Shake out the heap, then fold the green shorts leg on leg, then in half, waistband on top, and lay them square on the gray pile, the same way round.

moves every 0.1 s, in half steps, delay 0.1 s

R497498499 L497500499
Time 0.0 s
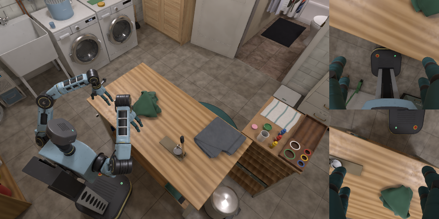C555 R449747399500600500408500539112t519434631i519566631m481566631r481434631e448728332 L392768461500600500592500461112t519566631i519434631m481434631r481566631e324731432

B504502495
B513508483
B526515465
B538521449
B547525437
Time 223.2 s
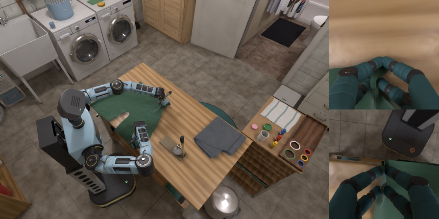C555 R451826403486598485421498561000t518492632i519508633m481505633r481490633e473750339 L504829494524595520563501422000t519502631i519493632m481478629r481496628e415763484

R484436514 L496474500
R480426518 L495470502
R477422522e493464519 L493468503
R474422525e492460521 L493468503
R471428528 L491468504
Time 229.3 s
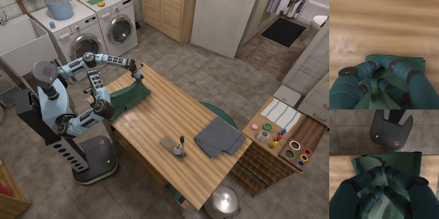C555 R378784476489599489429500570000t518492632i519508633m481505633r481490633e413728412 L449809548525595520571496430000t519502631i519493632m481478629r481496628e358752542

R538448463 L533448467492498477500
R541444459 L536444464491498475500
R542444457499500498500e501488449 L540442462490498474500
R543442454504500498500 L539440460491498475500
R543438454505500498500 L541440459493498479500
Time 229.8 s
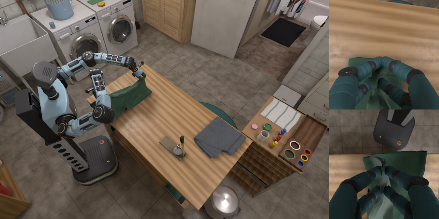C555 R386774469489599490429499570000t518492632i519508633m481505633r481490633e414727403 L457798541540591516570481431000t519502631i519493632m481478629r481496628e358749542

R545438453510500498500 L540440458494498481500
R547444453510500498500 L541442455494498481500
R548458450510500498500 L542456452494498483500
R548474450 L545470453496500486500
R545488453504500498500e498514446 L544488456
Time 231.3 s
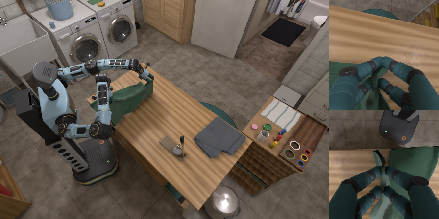C555 R404763451491600498429495570000t518492632i519508633m481505633r481490633e414730379 L474787524553584511567467434000t519502631i519493632m481478629r481496628e368749520

hold
hold
hold
hold
hold
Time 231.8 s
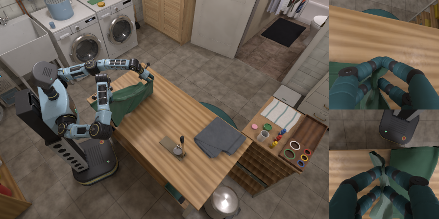C555 R404763451491600498429495570000t518492632i519508633m481505633r481490633e414730379 L474787524553584511567467434000t519502631i519493632m481478629r481496628e368749519

R497498503 L490500502
hold
hold
hold
hold
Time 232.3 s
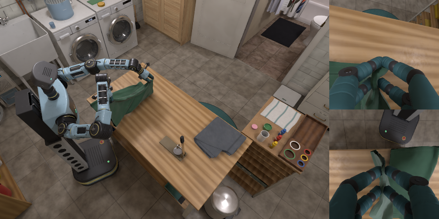C555 R404763451491600498429495570000t518492632i519508633m481505633r481490633e414730379 L474787525553584511567467434000t519502631i519493632m481478629r481496628e368749521

hold
hold
hold
hold
hold
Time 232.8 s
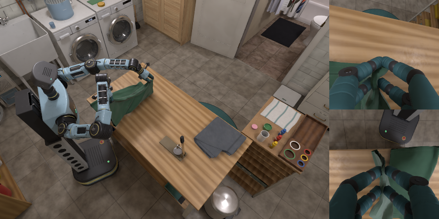C555 R404763451491600498429495570000t518492632i519508633m481505633r481490633e414730379 L474787524553584511567467434000t519502631i519493632m481478629r481496628e368749521

hold
hold
hold
hold
hold
R491506504 L491500504
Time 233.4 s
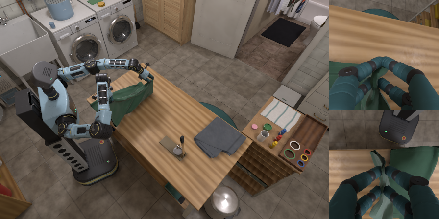C555 R404763451491600498429495570000t518492632i519508633m481505633r481490633e414730379 L474787524553584511567467434000t519502631i519493632m481478629r481496628e368749521

R484512509 L488506508
R476522520499502498500 L483512512499498503500
R470530527497502499500 L479518516
R461540535 L474522521497498503500
R455548540498504501500 L472526526497500503500
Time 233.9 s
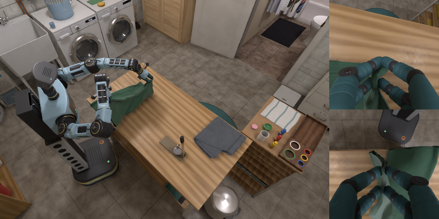C555 R400768455491600497429496570000t518492632i519508633m481505633r481490633e415730383 L471790527552585511568467434000t519502631i519493632m481478629r481496628e366749527

R450554545498504501500e507498545 L469530527498500505500
R448556545498504501500 L469532527498500505500
R447556544498504501500 L469532527498498505500
R447556544 L469532527498498505500
R450556545498502501500 L469532527498500505500
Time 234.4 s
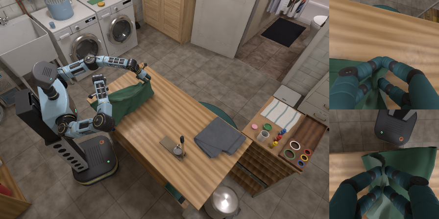C555 R390779464491599495431497572000t518492632i519508633m481505633r481490633e416730393 L466797532549587510569469435000t519502631i519493632m481478629r481496628e362750535

R450556545498502501500 L469532527498500505500
R450556545498504501500 L469532527498500505500
R448556545498504501500e495506566 L469532527498498505500
R447556544498504501500 L469532527498498505500
R447556544 L469532527498498505500
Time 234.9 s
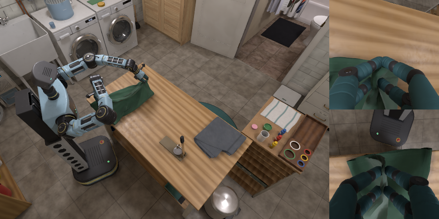C555 R381790473490599493432498574000t518492632i519508633m481505633r481490633e416732404 L461803538546588510571470436000t519502631i519493632m481478629r481496628e359752541

R449556543500504500500 L470532527498500505500
R450556545498504501500 L470532527498500505500
R450556545 L470532527498500505500
R450556545498502501500 L470532525498498505500
R450556545500502500500e476518568 L470532525498498505500
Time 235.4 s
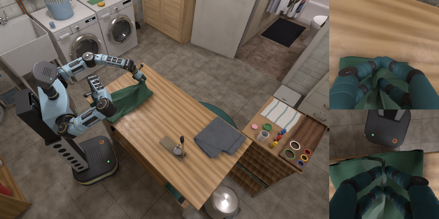C555 R371802482490599491434500575000t518492632i519508633m481505633r481490633e414734419 L455810544543590509572472437000t519502631i519493632m481478629r481496628e355754546

R450556545500504500500 L470532527498498505500
R449556543500504500500 L470532527498500505500
R451556542497504499500 L470530527498500505500
R456550538 L472528521498500505500
R462544533 L478524519
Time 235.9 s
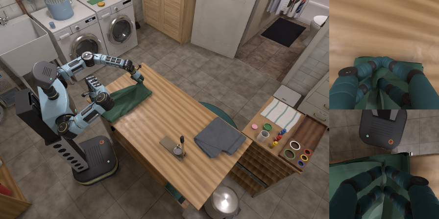C555 R361813491490599489435502576000t518492632i519508633m481505633r481490633e408739433 L449817549540591508573473437000t519502631i519493632m481478629r481496628e352757551

R470534525 L482518513499498503500
R478524519503502501500 L487512510499500503500
R487514510 L491506504
R493506503
hold
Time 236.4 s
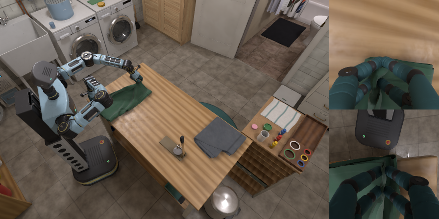C555 R356819496490599489436501577000t518492632i519508633m481505633r481490633e404743441 L446820552538592507574474438000t519502631i519493632m481478629r481496628e350759553

R499500498500500500500
hold
hold
R498498496
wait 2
L502498495
hold
L502498495
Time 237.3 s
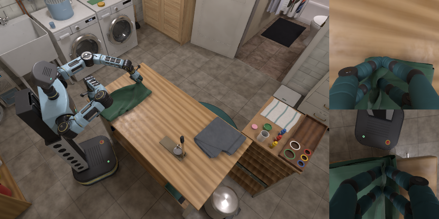C555 R356820496490599489436501577000t518492632i519508633m481505633r481490633e404743441 L446820552538592507574474438000t519502631i519493632m481478629r481496628e350759553

hold
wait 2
R497504499 L497500499
R495510502 L496502500
R490516507 L495506502
R486520508 L493510503
